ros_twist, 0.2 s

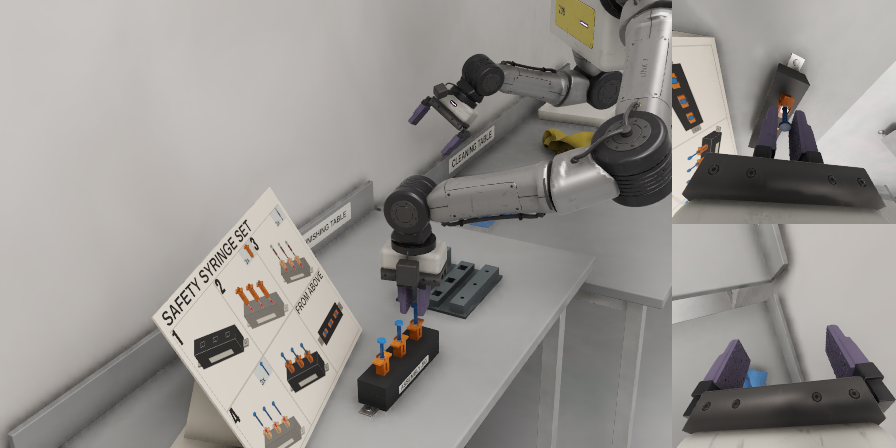R 314 -238 151, 67 0 -74, 58 -62 52, 94. L 471 409 108, 0 0 -100, -91 42 0, 17. Base. Camera 682 1614 837, -7 -90 -43, -99 10 -5

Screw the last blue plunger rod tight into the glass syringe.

right_twist: {linear: {x: 0.000, y: 0.000, z: 0.000}, angular: {x: 0.00, y: 0.00, z: 0.00}}
right_gripper: {position: 0.094}
left_twist: {linear: {x: -0.001, y: 0.002, z: -0.001}, angular: {x: 0.00, y: 0.00, z: 0.02}}
left_gripper: {position: 0.010}
cmd_vel: {linear: {x: 0.000, y: 0.000}, angular: {z: 0.00}}
